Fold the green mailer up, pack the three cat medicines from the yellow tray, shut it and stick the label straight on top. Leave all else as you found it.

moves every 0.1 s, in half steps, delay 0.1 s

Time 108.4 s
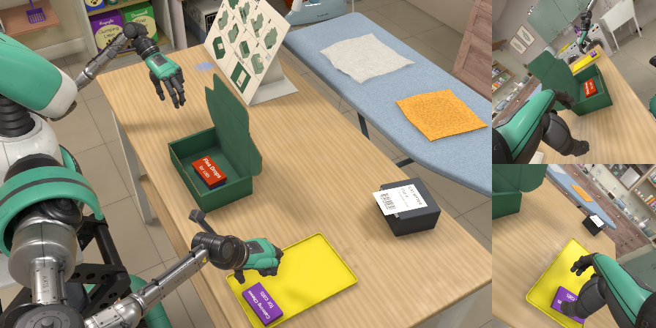C546 R501739397500600500584500554060t515509624i524584625m506585625r490540566l478539559e429664324 L438723539518597482434526570073t515497624i524409626m506409625r490460566l478461560e350727545

R519512449
hold
R499500502
hold
hold
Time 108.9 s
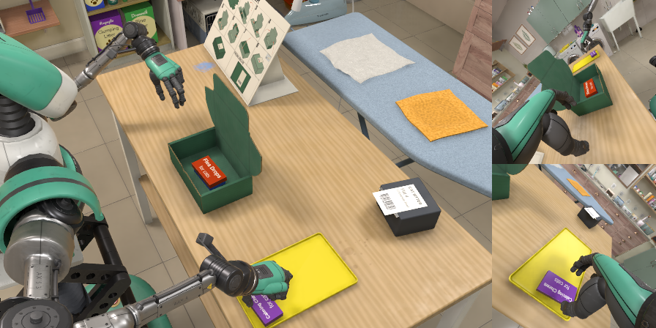C546 R505741388500600500584500554060t515509624i524584625m506585625r490540566l478539559e425660324 L438723539518597482434526570073t515497624i524409626m506409625r490460566l478461560e350727545

hold
R501522503
R503544504500498500500
R504554502
R504544500
R506532505
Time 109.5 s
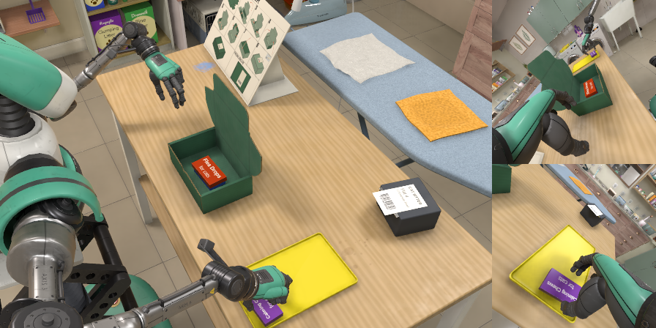C546 R505748388500600500584500555060t515509624i524584625m506585625r490540566l478539559e428663324 L438723539518597482434526570073t515497624i524409626m506409625r490460566l478461560e350727545

R511518510
R510516507
R505516503
hold
hold
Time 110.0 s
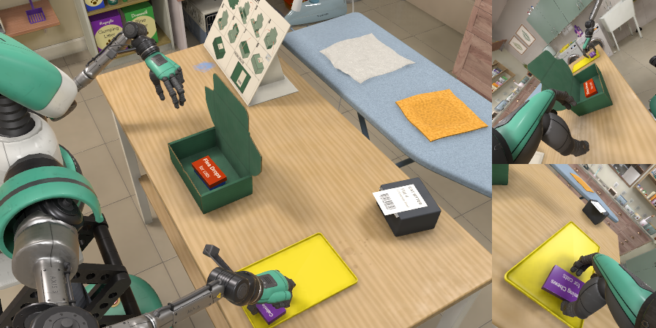C546 R507753390500600500584500555060t515509624i524584625m506583625r490540566l478539559e432667325 L438723539518597482434526570073t515497624i524409626m506409625r490460566l478461560e350727545

hold
hold
R499504497t500506500i500495500m500495500
R499500497
Ri500495500
Rt500505500i500495500m500495500
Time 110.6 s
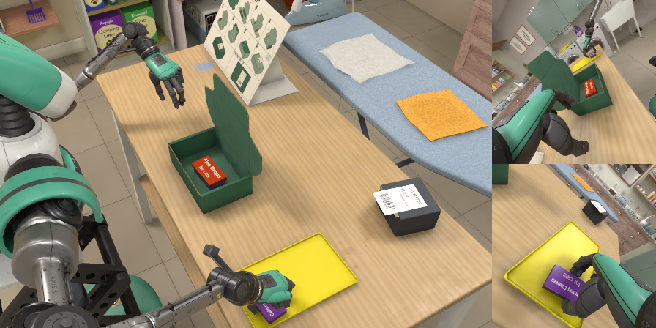C546 R507753389500600500584500555053t515513624i524580625m506580625r490540566l478539559e432667325 L438723539518597482434526570073t515497624i524409626m506409625r490460566l478461560e350727545

Rt500504500i500495500m500496500
Rt500504500i500495500m500496500
R500500500t500499500i500495500m500501500
Rt500503500i500499500m500499500
Rt501509499i499497499m500497499r500500498l501501499
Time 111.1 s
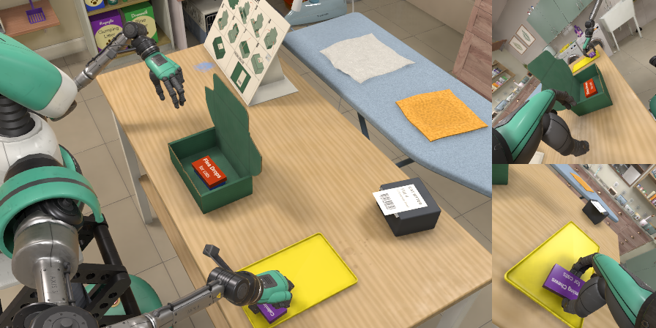C546 R507753389500600500584500555048t515514624i524575626m506577625r490540566l478539559e432667325 L438723539518597482434526570073t515497624i524409626m506409625r490460566l478461560e350727545

R500480500t501515498i499495499m500494499r500500497l501501497
R499442502
R492418521i499493499m500493499r500500497
R478422554i499492499r500500497l500500498
R465442583500500500500l500500498
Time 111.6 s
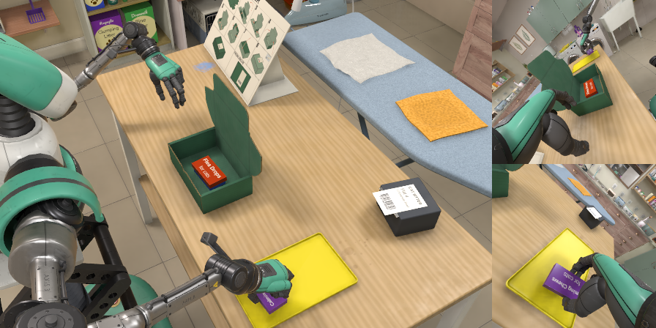C546 R506742392500600500584500555045t515516624i524576625m506576625r490540562l479540556e429663324 L438723539518597482434526570073t515497624i524409626m506409625r490460566l478461560e350727545

R458460602t501513498r500500497l500500498
R456472610i500493499l500501498
R455476612r500501497l500501498
R456476610
R456476610r500501498l500501498
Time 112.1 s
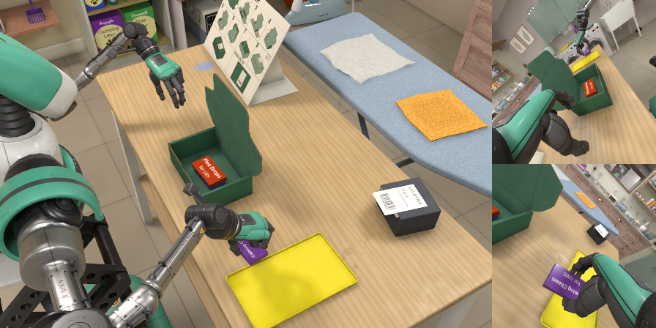C546 R496733418500600500584500554045t515516624i524575625m506576625r490541558l478541553e438672327 L438723539518597482434526570073t515497624i524409626m506409625r490460566l478461560e350727545

R455480612e589598572
R454484611500502500500e589598591
R453488613t500513498r500501499e584588609
R453492613500500500500
R453494613
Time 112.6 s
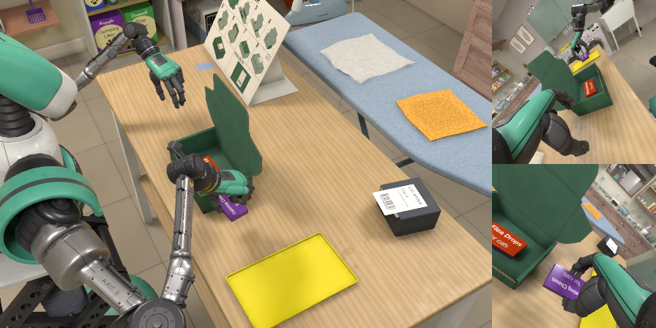C546 R484730446500600500584500554045t515516624i524575625m507576625r490542557l478541551e459696345 L438723539518597482433526570073t515497624i524409626m506409625r490460566l478461560e350727545

R451496612r499501499
R451498612
R453496613
R453500613e515514631
R454510609e505508621
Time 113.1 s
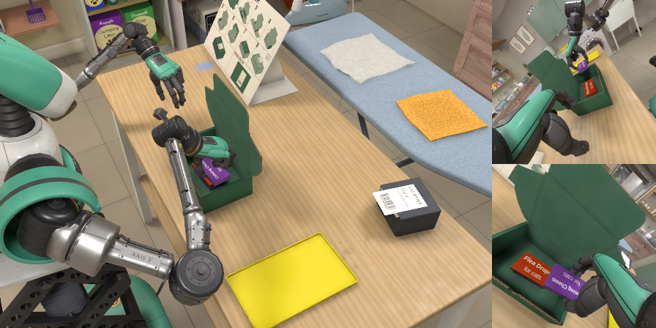C546 R473729474500600500584501554045t515516624i524575625m507576625r490542556l478542551e471708379 L438723539518597482433526570073t515497624i524409626m506409625r490460566l478461560e350727545

R467536589e495514587
R487570556e487526538
R502584523
R506572505
R503546499
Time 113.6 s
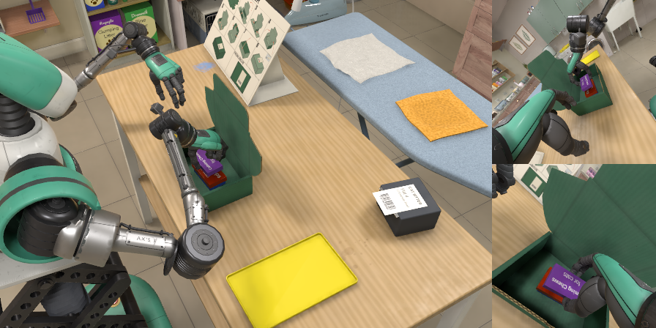C546 R468742490500600499584501554045t515516624i524575625m507576625r490542556l478542551e470713397 L438723539518597482434526570073t515497624i524409626m506409625r490460566l478461560e350727545

R500520500
hold
hold
R501500498
Rt502513498r500501500
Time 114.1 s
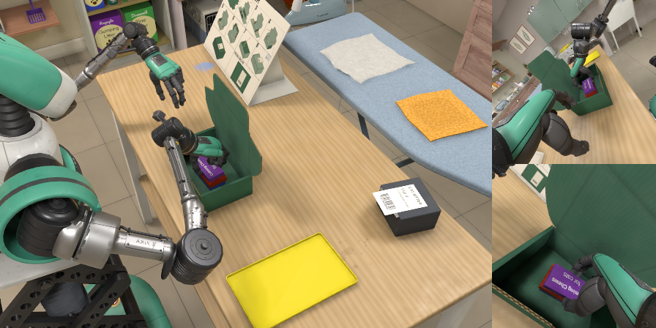C546 R468746490500600500584500554045t515516624i524575625m507576625r490542556l478542551e469715395 L438723539518597482434526570073t515497624i524409626m506409625r490460566l478461560e350727545

hold
Rt501507499i499497499m500497499
Rt499500500i500499500m500500501r500499500
Rt499499500i500501500m500501500
Rt499499500i500502500m500502500
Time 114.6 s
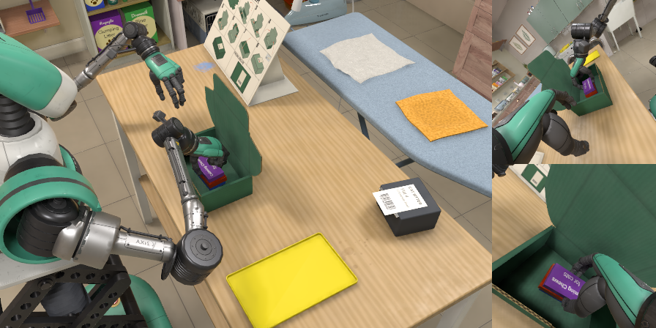C546 R469746490500600500584500554047t515515624i524576625m507577626r490543556l478542551e469715395 L438723539518597482434526570073t515497624i524409626m506409625r490460566l478461560e350727545

Rt500498500i500502500m500502499
Rt500498500i500503500m500503500
Rt500495500i500506500m500505500r500499502l500499501
Rt500497500r500499506l501498505
Rr500499506l500499504
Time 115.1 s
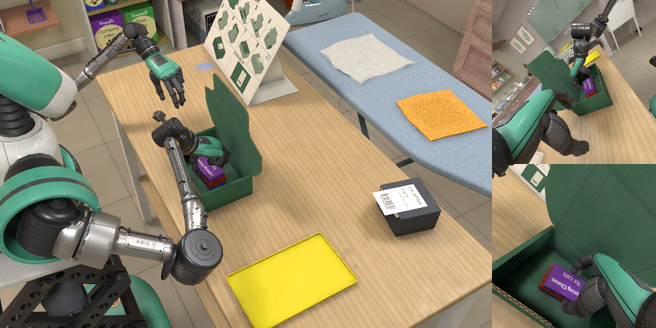C546 R469746490500600500584500554056t515511624i524581625m507582625r490541557l478541552e469715395 L438723539518597482434526570073t515497624i524409626m506409625r490460566l478461560e350727545

Rl500499503
Rr500500502l500500502
Rr500500502
Rr500500502l501500502
Rr500500502
Rr500500502l500500502
R498492499l500500502 L503492499496500500500
R498452499 L517460497478494496500
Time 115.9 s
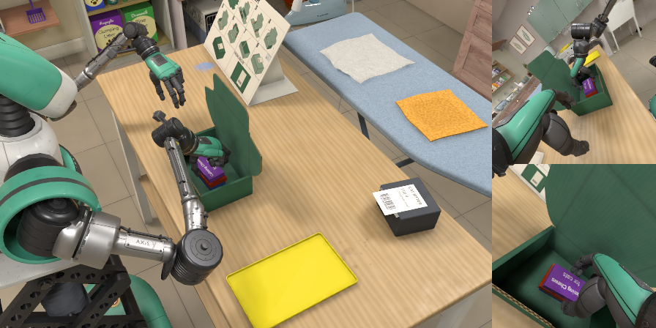C546 R469746490500600500584500554059t515510624i524583625m507583625r490541565l478539558e469715395 L438723539518597482434526570073t515497624i524409626m506409625r490460566l478461560e350727545

R493412501501500498500 L534424495460486491500
R469406504504498493500e513466531 L546404494448480487500
R434432507507494490500 L547402492446480487500
R401466511509492487500 L547402490446480487500
R389494512513490484500 L552404490450482488500
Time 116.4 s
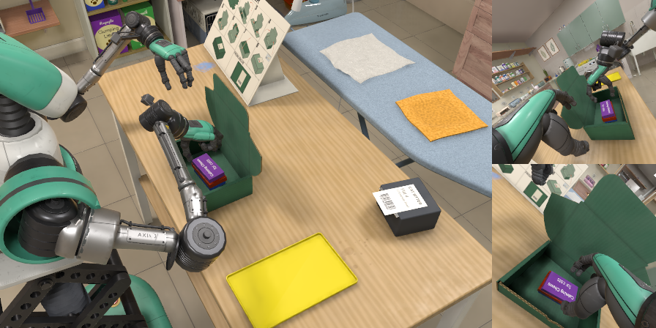C546 R462730491504600503583496556059t515510624i524583625m507583625r490541566l478539559e471710400 L446706536528585454429550550073t515497624i524409626m506409625r490460566l478461560e359728544

R401528511510492485500 L570422490460486491500
R427554508507494490500 L586444489474490494500
R462576505504496496500e487526498 L591478479487494496500
R488584501e492524480 L583504463
R501576498e494520477 L565530445
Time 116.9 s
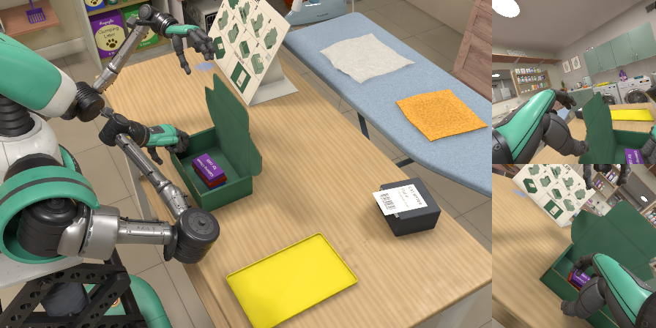C546 R442738494514598511578483560059t515510624i524583625m507583625r490541566l478539559e467715408 L464688533539565435429566525073t515497624i524409626m506409625r490460566l478461560e374726542

R500556500 L544538439
R500532500 L521530457
L506514483
hold
R500518500r500499502
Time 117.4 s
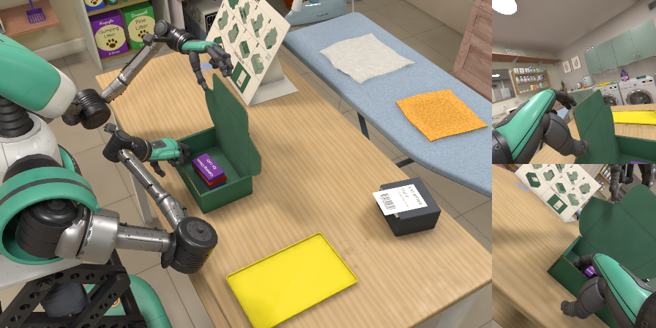C546 R442748494515598511578481560059t515510624i524583625m507583625r490541565l478540560e466718405 L474693522539565435430567524073t515497624i524409626m506409625r490460566l479461560e378729537

hold
hold
Rr500499502
Rr500498502 L503500504
Rr500498503 L503500504
hold
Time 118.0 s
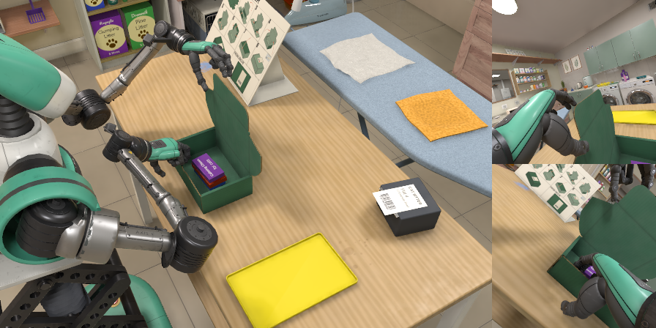C546 R442748494516598511578481560059t515510624i524583625m507583625r490541565l478539560e466718405 L474694522539565435430567524073t515497624i524409626m506409625r490460566l479461560e378729537

hold
L511514479503500499500
L519526458505502498500
L512524459512510490500
L500508478517518479500
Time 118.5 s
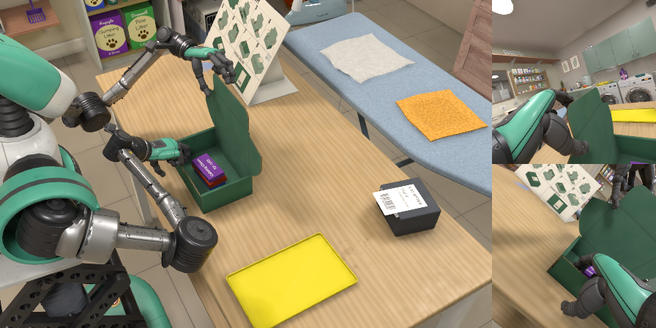C546 R442748494516598511578481560059t515510624i524583625m507583625r490539566l478539560e466718405 L476697517539566436431567527073t515497624i524409626m506409625r490460566l479461560e378730535

Rr500500502 L490498488520522474500
L487498491522522473500
L487500489522522473500
L489500490522522473500i500499500
L489500490521522475500
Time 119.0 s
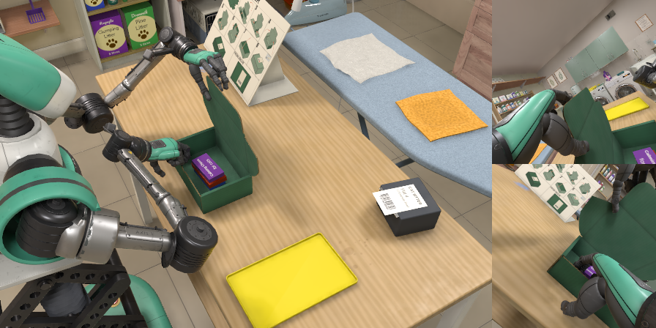C546 R442748494516598511578481560059t515510624i524583625m507583625r490540566l478539560e466718405 L474697514543568441454573550074t516498624i524409625m506409625r490460566l479461560e380731534

L487500489521522475500t498500500
L488502487524520474500
L487506487527516473500t494499500
L487508487530514472500t492498500
L487510487531514473500t490497500i503499500
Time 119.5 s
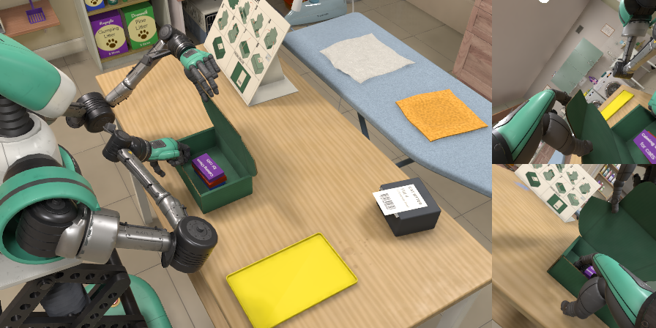C546 R442748494516598511578481560059t515510624i524583625m507583625r490540566l478539560e466718405 L470697511550569448479568570076t522499624i522409625m506409625r490460566l479461560e382730534

L492512489534514477500t488497500
Rr500500501 L496514489538512483500t487497500i504499500
L500516491539512488500t486497499
L502518492542510492500t485498499i504499500
L501522494543506495500t485498499i504499500
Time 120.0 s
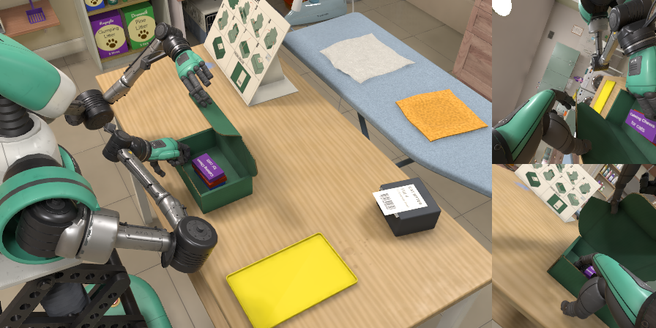C546 R442748494516598511578481560059t515510624i524583625m507583625r490540566l478539560e466718405 L468700509557573463496547588073t519497625i522409625m506409625r490460566l478461560e381729536

L498524499542500496500t486499499i504500500
L484522523535492502500t488500499i504501500
L472516547529484505500i503503500
L471508559525482508500t495503499
L478502554524486510500t501504499i501506500
